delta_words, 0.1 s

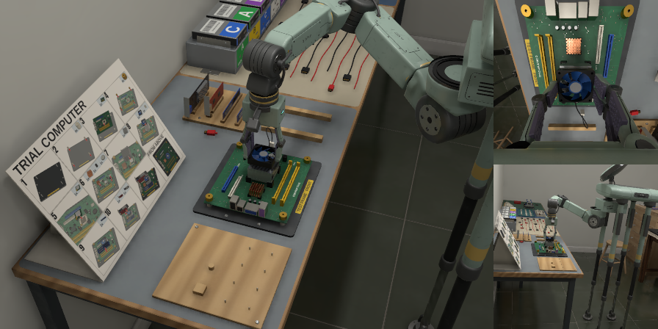R 33 842 1020, 1 100 0, -94 0 34, 59. Base. Camera 936, 0 65 76, 100 1 0

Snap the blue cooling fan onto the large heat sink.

R down 1 tipaway 0 close 8 B500500500
